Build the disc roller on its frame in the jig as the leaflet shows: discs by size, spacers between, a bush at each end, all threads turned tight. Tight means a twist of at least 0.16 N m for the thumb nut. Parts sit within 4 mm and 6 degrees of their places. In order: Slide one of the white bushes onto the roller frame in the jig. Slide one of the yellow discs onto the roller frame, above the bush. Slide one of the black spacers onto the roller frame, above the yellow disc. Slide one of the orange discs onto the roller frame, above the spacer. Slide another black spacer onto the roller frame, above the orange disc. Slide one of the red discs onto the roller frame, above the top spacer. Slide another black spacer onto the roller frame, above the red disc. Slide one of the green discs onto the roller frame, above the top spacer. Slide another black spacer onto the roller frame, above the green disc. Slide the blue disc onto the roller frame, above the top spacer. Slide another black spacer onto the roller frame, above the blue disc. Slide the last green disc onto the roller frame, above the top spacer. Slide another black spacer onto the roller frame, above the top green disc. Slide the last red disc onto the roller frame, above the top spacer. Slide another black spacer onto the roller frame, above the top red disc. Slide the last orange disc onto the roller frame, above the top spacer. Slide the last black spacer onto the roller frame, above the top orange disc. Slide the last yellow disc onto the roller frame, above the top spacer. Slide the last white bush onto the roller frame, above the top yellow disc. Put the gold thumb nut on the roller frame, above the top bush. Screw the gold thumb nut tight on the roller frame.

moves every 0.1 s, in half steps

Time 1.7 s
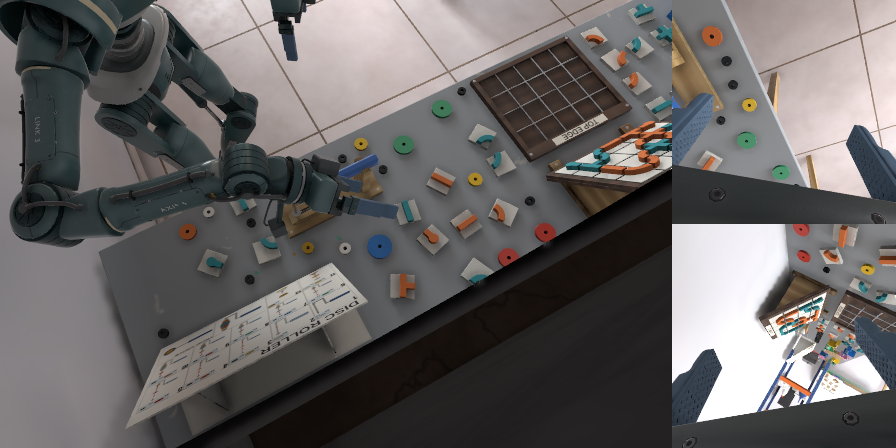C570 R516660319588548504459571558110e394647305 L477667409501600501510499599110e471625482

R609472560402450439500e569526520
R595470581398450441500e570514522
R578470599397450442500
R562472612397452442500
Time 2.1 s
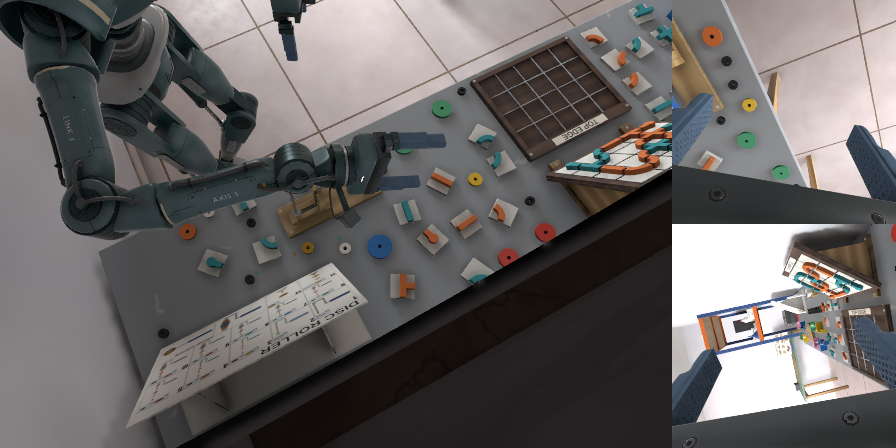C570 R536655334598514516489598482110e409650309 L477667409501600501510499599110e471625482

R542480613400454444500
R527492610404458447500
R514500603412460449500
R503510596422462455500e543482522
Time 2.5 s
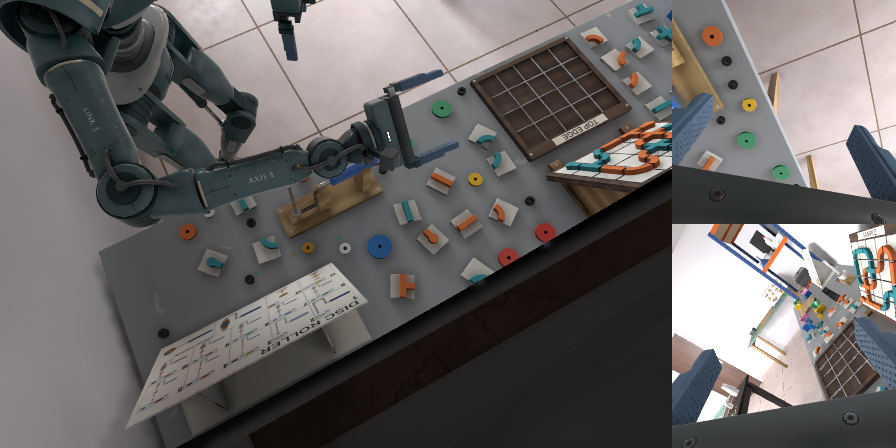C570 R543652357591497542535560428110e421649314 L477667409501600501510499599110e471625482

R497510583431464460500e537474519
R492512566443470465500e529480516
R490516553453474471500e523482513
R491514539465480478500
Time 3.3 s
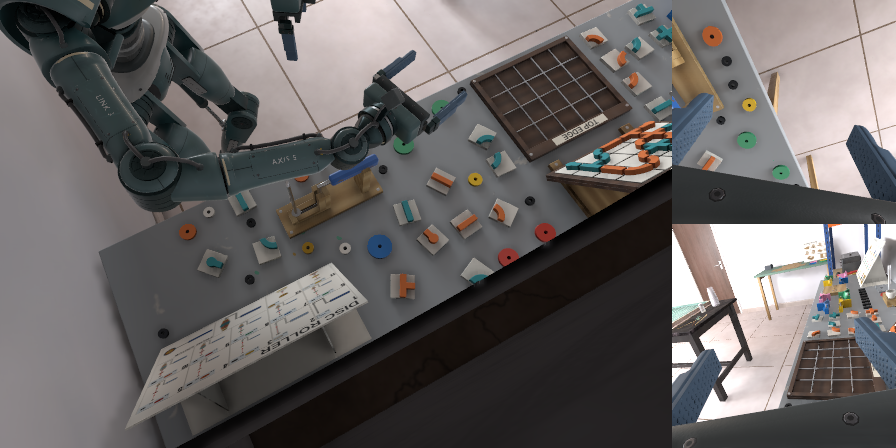C570 R541656375574501567567500426110e429644319 L477667409501600501510499599110e471626482

R500500500
hold
B500501499
B502503494
B504506487
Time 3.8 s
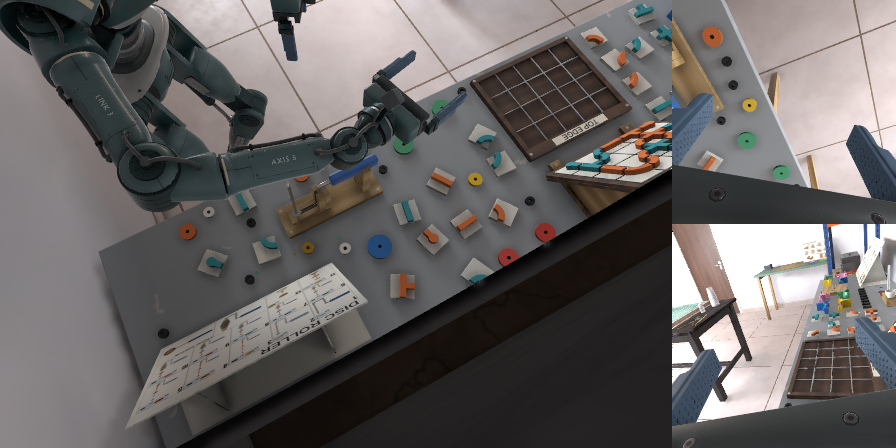C570 R541656375574501567567500426110e429644319 L477667409501600501511499599110e472626482

B506510479
B508514472
B510518465
B513521458
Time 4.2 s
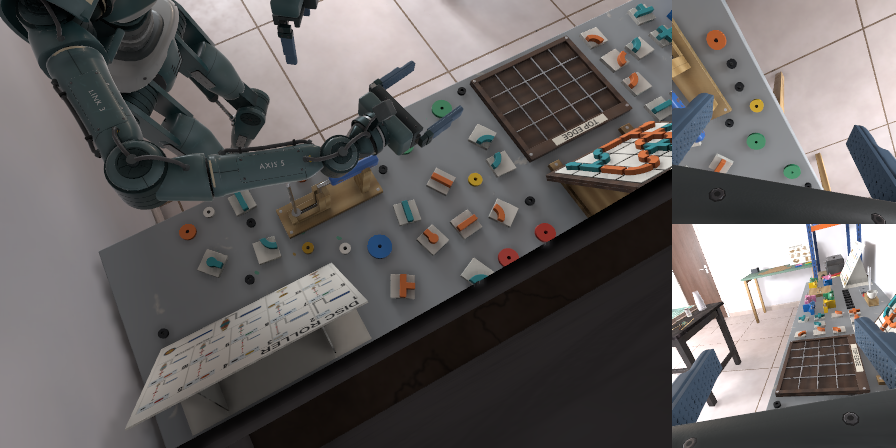C570 R539656367579501561561500421110e423644320 L478667406501600501518499598110e479626479

B515524452
B517527446
B518529442
B520531437
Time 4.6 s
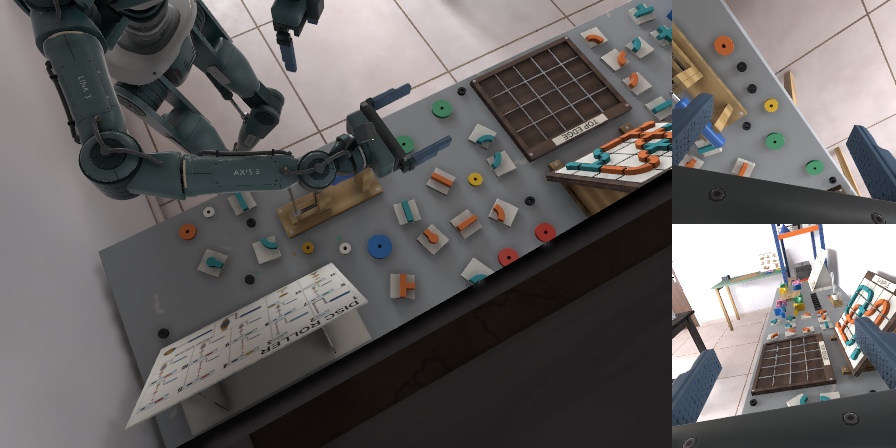C570 R535656353588501548548500412110e413644324 L480667401501600501533499594110e492626473

B521533432
B522534428
B523536425
B525538423
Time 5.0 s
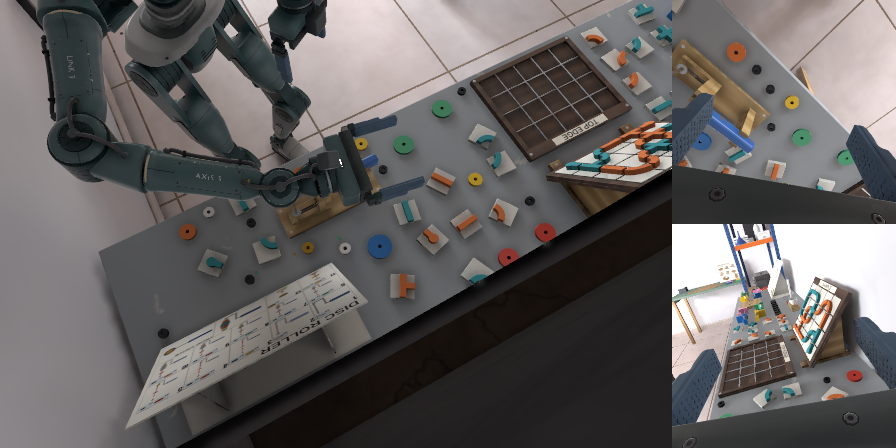C570 R525656335596501529529500404110e399644332 L481667393501600500552499586110e507626462

B526539421
B526539419
B526539419
B525538421
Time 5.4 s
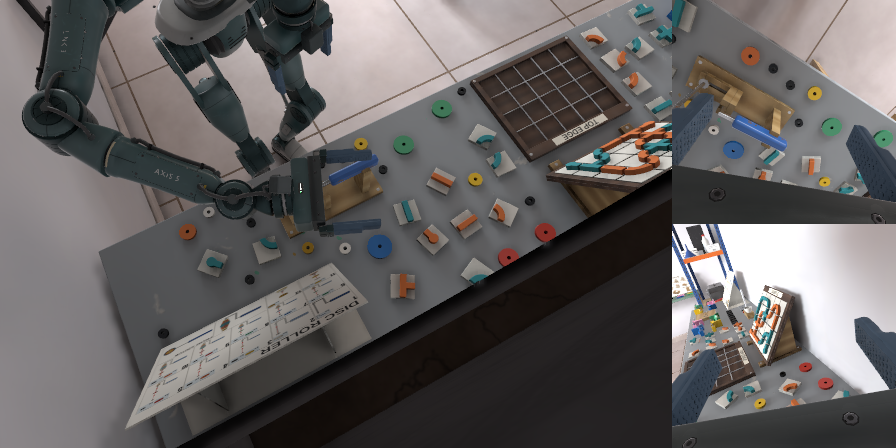C570 R510656318600501506506500400110e387644344 L481667385501600500570499571110e522626446

B525538421
B524537422
B523536425
B522534429
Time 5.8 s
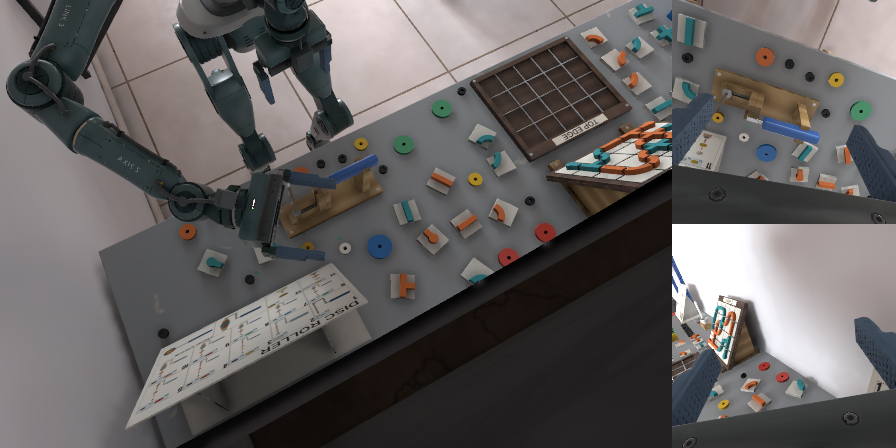C570 R492656306599501484484500401110e378644358 L479667377501600500584499554110e532626427

B521533433
B520530439
B518528443
B516526448
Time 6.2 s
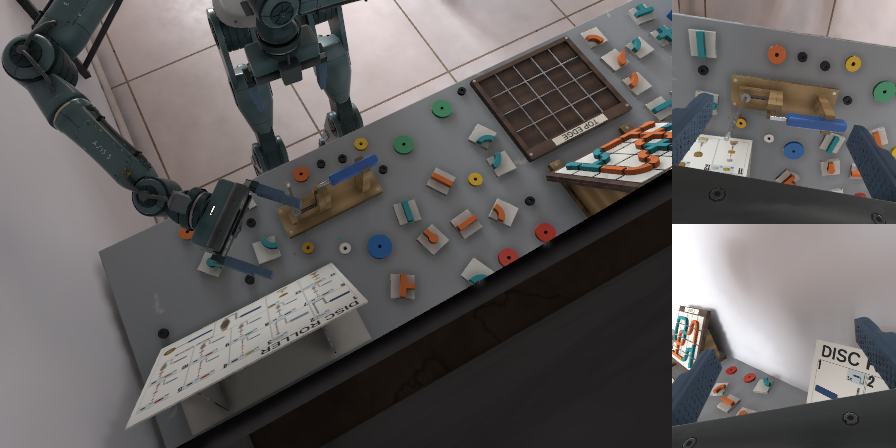C570 R476656298594501466466500406110e373644371 L476667371501600500593499538110e537626410

B514523453
B511519461
B509516467
B508513474
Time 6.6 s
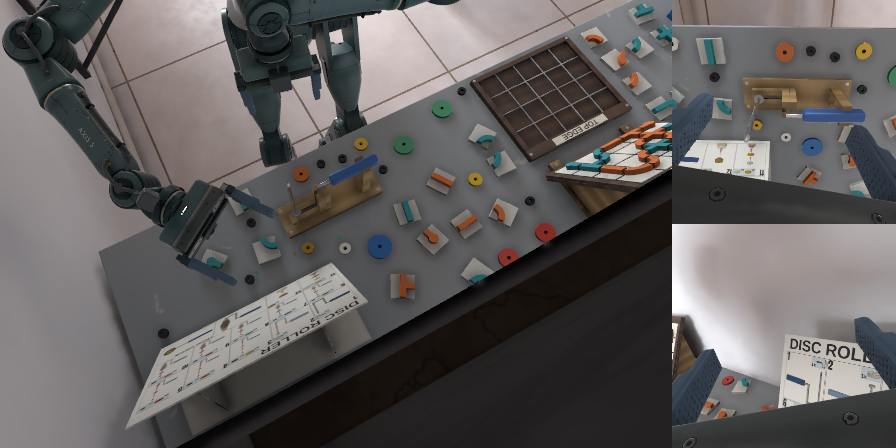C570 R464656295589501455455500411110e371644380 L473667367501600500597499526110e539626399

B506510481
B503506489
hold
hold
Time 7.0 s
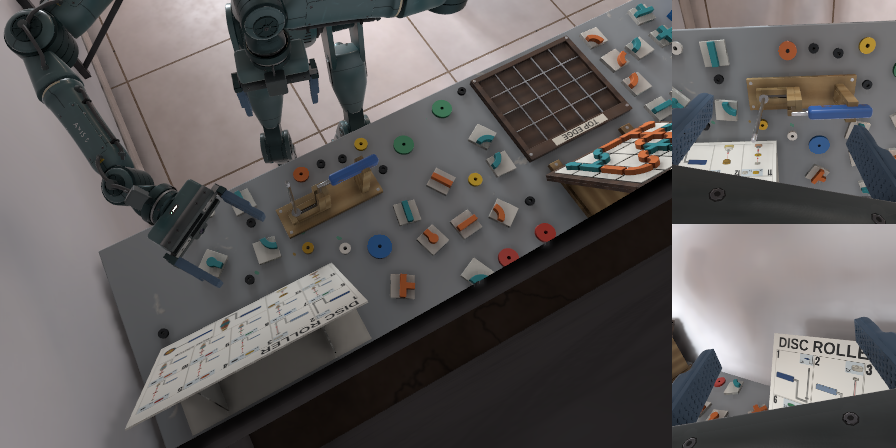C570 R461656295588501452452500412110e371644383 L472667366501600500597499522110e539626395

hold
hold
R500502500 L500502500
R500508500e500510500 L500508500e500510500
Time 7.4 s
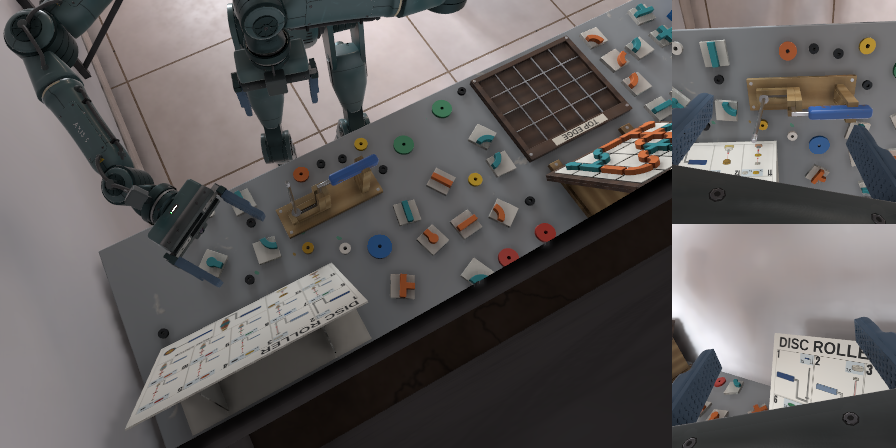C570 R461656295588501452452500412110e371644383 L472667366501600500597499522110e539626395

R500522500e500522500 L500522500e500522500
R500538500e500536500 L500536500e500536500
R500548500e500544500 L500546500e500544500
R500556500e502554499 L500558500e502552499
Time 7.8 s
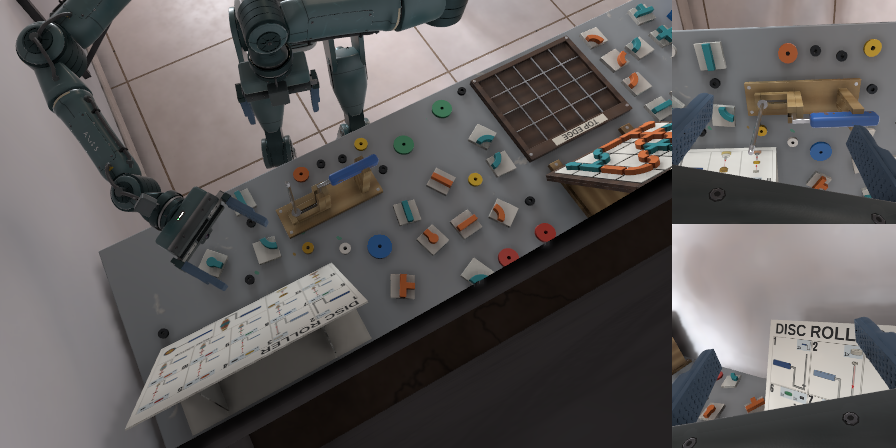C570 R461665295588501452452500412110e371650383 L472676366501600500597499522110e539632395

R500550500e502548499 L500552500e502546499
R500540500e500538500 L500540500e500538500
R500534500e500536500 L500534500e500536500
R500536500e500538500 L500536500e500538500
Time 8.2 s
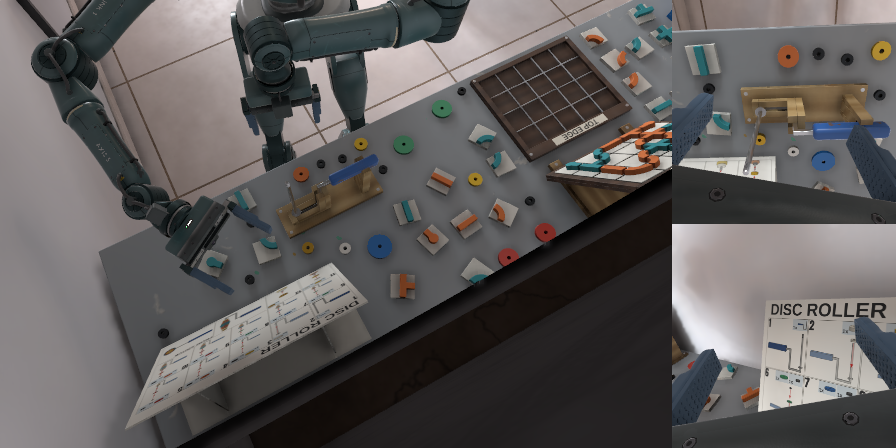C570 R461674295588501452452500412110e371660383 L472685366501600500597499522110e539641395

R499536498e500536500 L500536500e500536500
R500534500e500536500 L500536500e500536500
R500532500e500534500 L500534500e500534500
R500534500e500534500 L500532500e500534500
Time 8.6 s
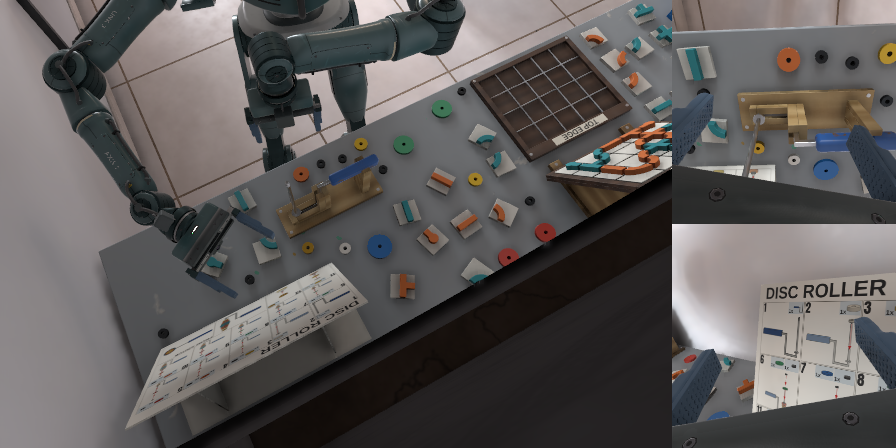C570 R461681295588501452452500412110e371667383 L472692366501600500597499522110e539649395

R500536500e500534500 L500534500e500534500
R500534500e500534500 L500534500e500534500
R500534500e500534500 L500536500e500534500
R500534500e500534500 L500534500e500534500
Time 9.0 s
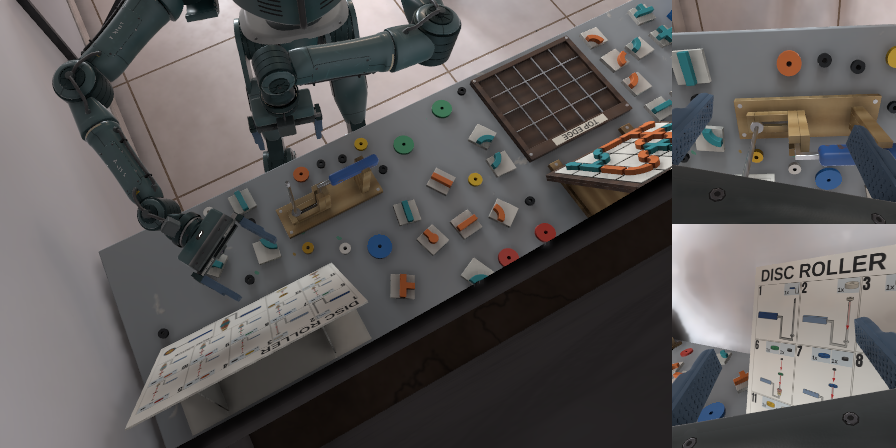C570 R461688295588501452452500412110e371674383 L472699366501600500597499522110e539656395

R500532500e500532500 L500532500e500534500
R500524500e500528500 L500524500e498528501
R500512500e497516499 Le498518501
hold
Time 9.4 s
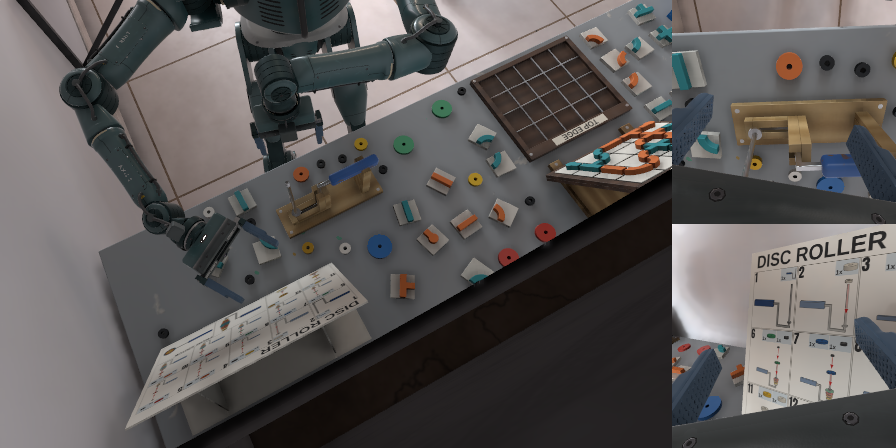C570 R461692295588501452452500412110e371680383 L472703366501600500597499522110e539662395

hold
hold
hold
R486514516504494507500 L521504500504484503500
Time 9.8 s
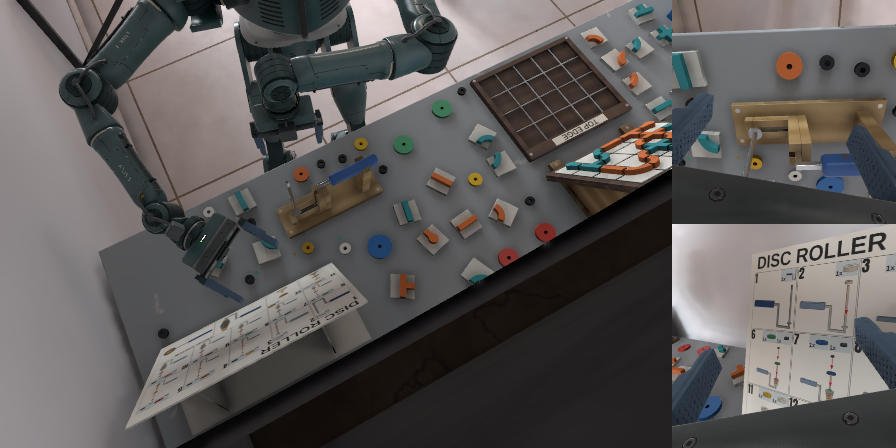C570 R461692295588501452452500412110e371680383 L472703366501600500597499523110e539662395

R470530537508488516460 L545506499509468504460
R452544555510482524460 L568508496512452505460
R444554566512478527460 L579508495514442506460
R436560572512474532460 L586510495516436509460
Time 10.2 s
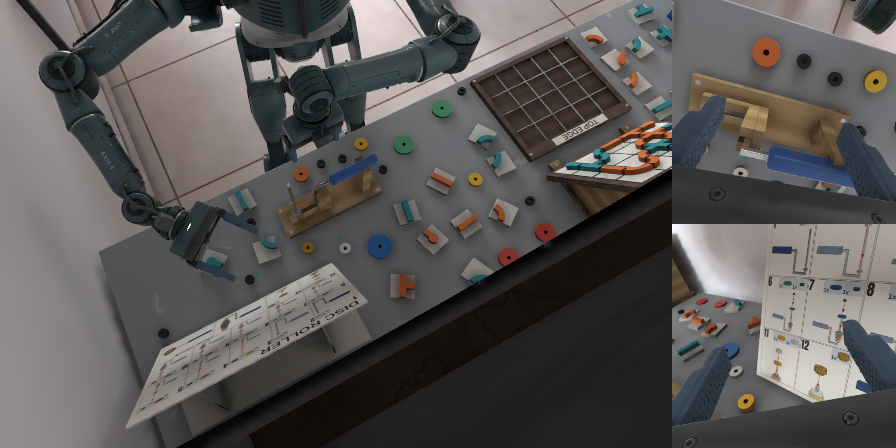C570 R450702307591520465464500407088e364673388 L486705365495600508582500557087e550664398

R435560578512474535460 L587510497516436512462
R435562578511474537464e469466532 L588512496514434513500
R435562578510474536500e475468529 L587514497512434514500
R433564579508472536500e477478528 L588518496508434516500
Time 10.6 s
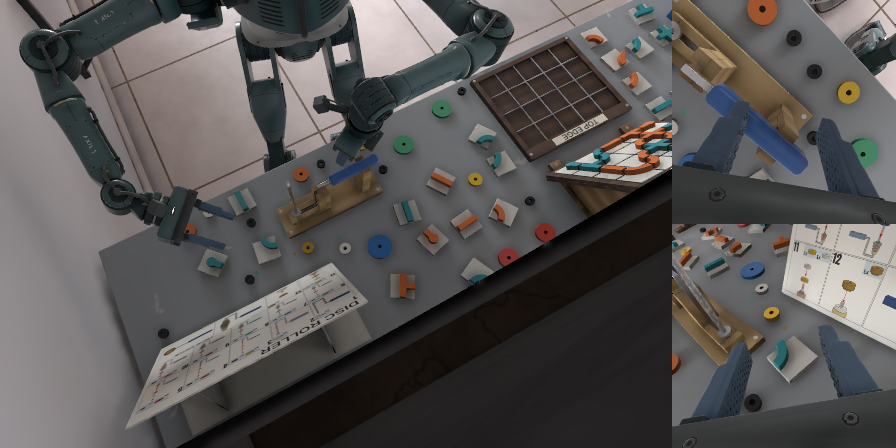C570 R437714323588544483482500402052e357667395 L505708365480597511547500588054e568669406

R434564580506472537500e472500533 L587520497508436516500
R437560577504474537500 L584520496507436517500
R439558573503476535500 L584522496504434516500
R450548560502480529500 L585522498500434518500
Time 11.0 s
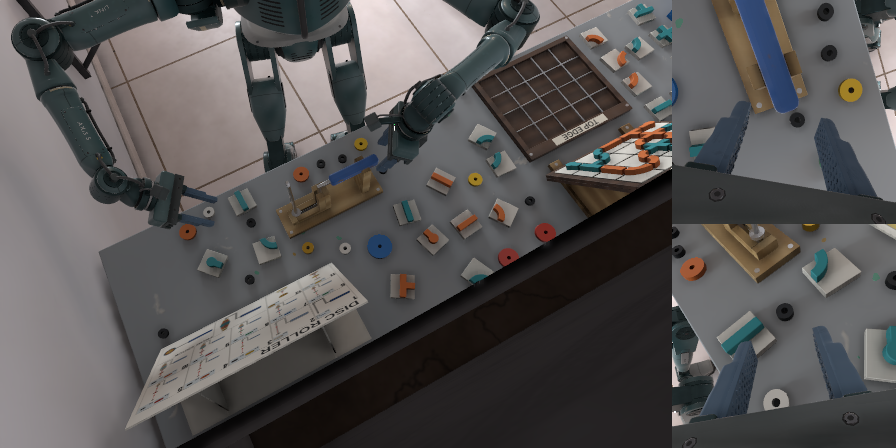C570 R424727338576565499499500400047e352667402 L523712364465594500501500600054e585675420

R463536545501484522500 L585524498498436517500
R478520523499490512500 L587526497498436517500
L587528497495436516500
L588528499492434515500
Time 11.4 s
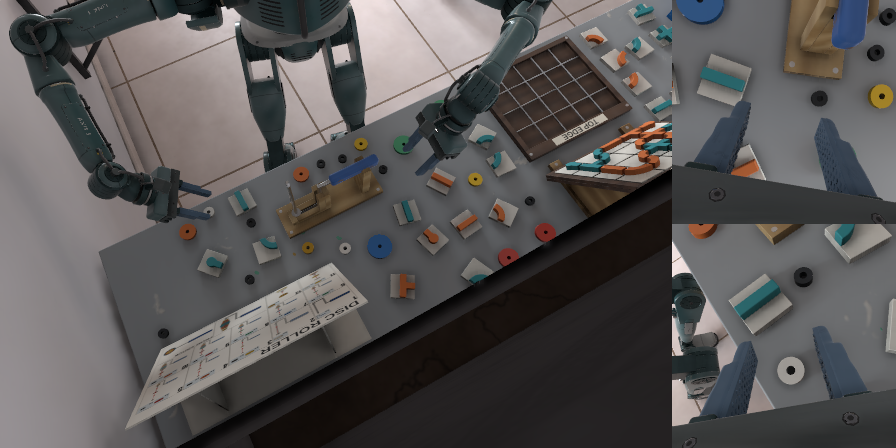C570 R421730343571571503505500400047e350667404 L541717363458588479455500589054e597679438

L588528499491434516500
L585528498488436516500
R500500500 L586528500488436511500
L588528499487434509500
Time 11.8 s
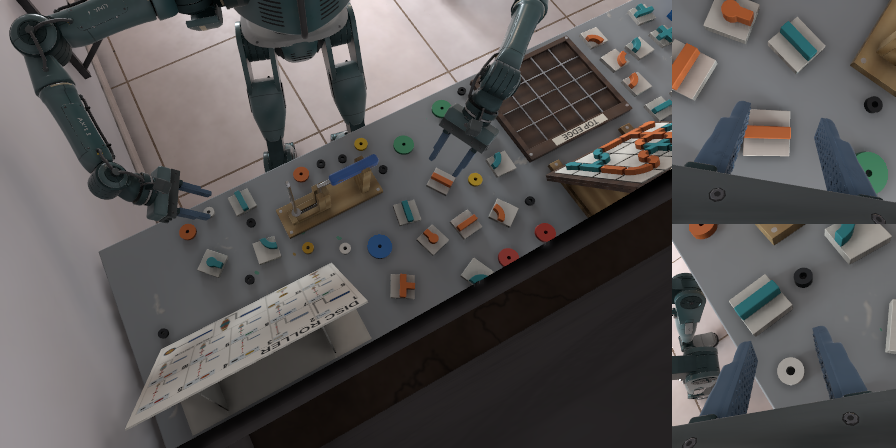C570 R421730343571571503505500400047e350667404 L559723363466581453419500559054e603680457

L588528499485434510500
L588528499484436508500
L584528501485438506500
L571522501486448503500
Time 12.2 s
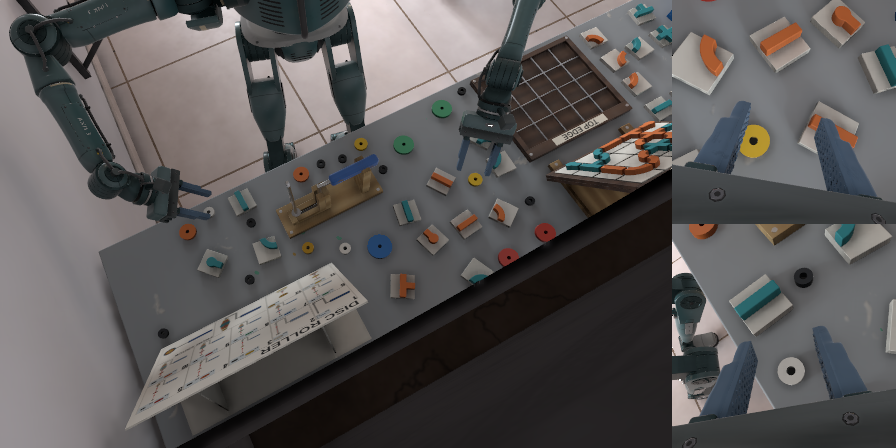C570 R421730343571571503505500400047e350667404 L577729363488574433402500518054e604679470

L552516500489462501500
L531510499494478501500
hold
hold
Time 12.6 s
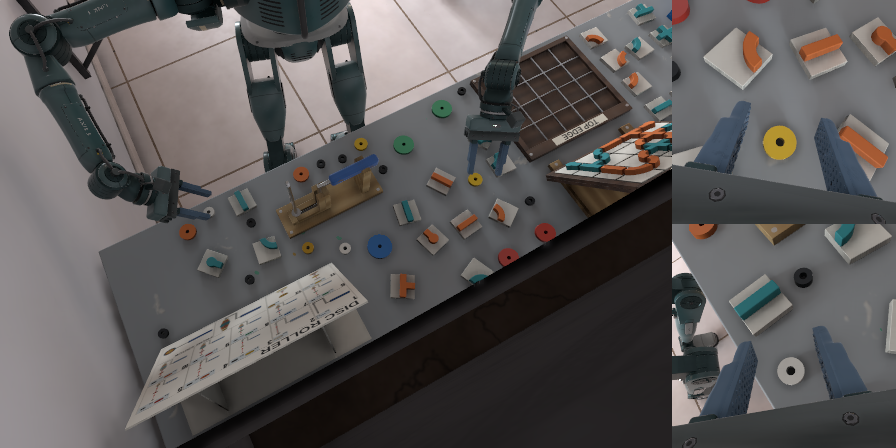C570 R421730343571571503505500400047e350667404 L582731363497571429400500504054e604679473

hold
R496516502
R493532504
R493542504
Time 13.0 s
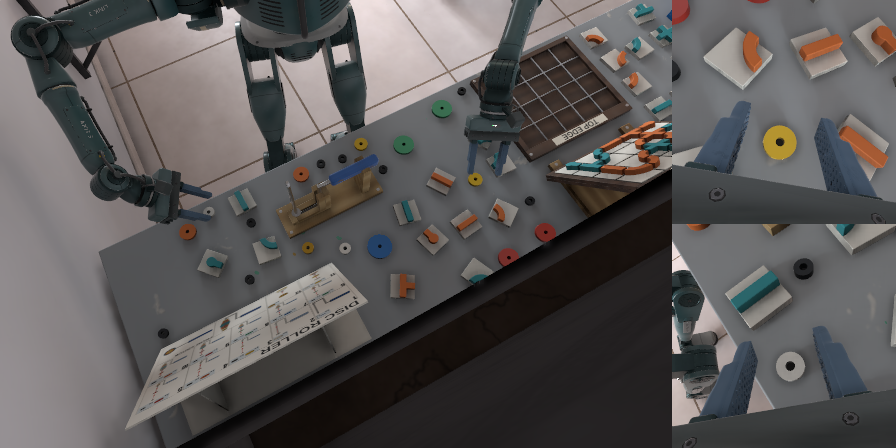C570 R420735343571571503505500400047e350668404 L582731363497571429400500504054e604679473

R495542503500500500493
R496536502
R498526501
hold
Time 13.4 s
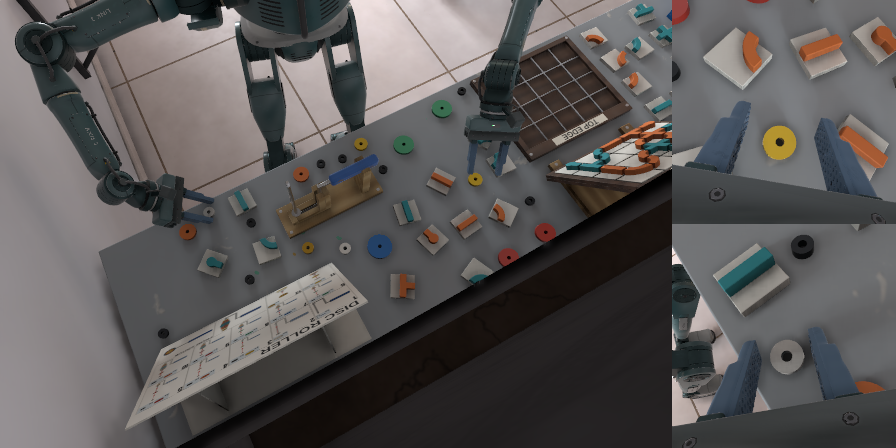C570 R419741343571571503505500400040e351670403 L582731363497571429400500504054e604679473

R500504500
R500500500
R500500500501500502475
hold
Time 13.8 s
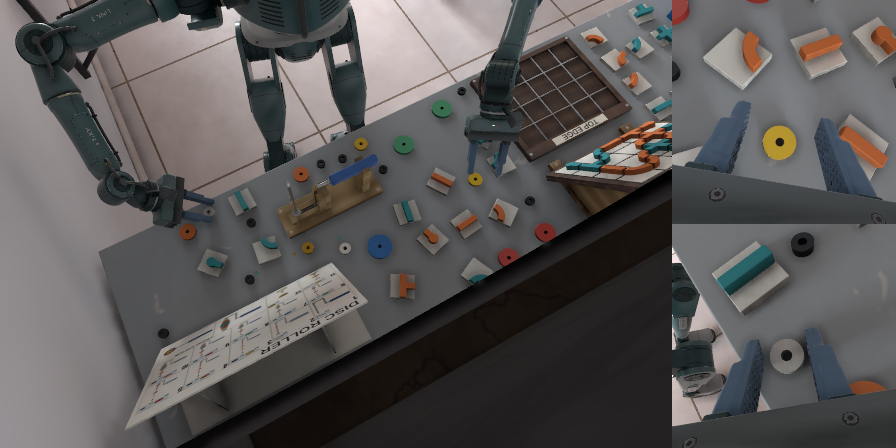C570 R419741343570571503505500400031e351670402 L582731363497571429400500504054e604679473

R500500500500500500500
hold
hold
hold
R503488501
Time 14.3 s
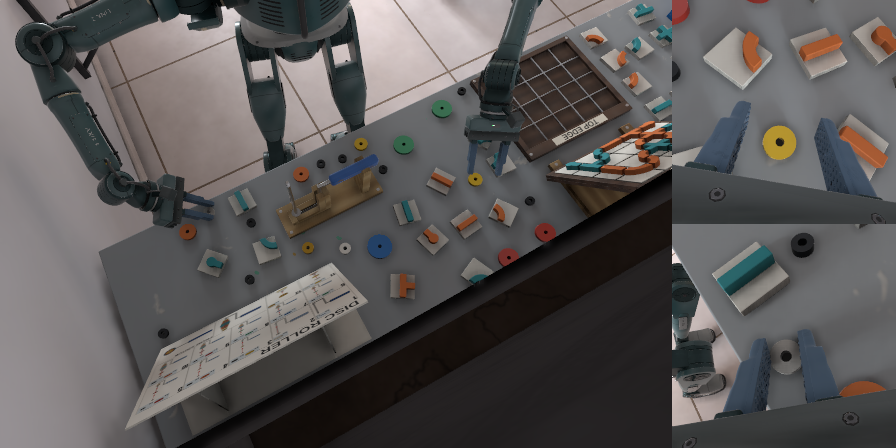C570 R419741343571571503505500400024e351670402 L582731363497571429400500504054e604679473

R505468502e492502511
R521444500e492498511 Le501494497
R543428504
R564418505
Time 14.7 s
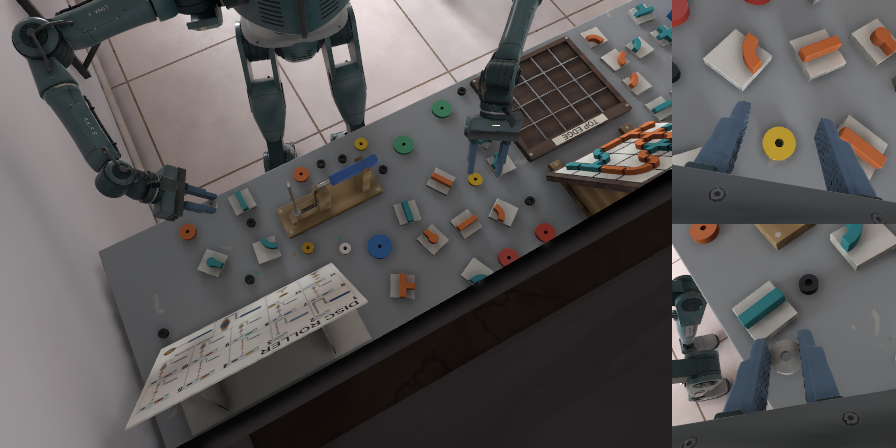C570 R425729344570571503505500400024e350669404 L582730363497571429400500504054e604678472

R574418508
R579414508
R579416508
R579416508
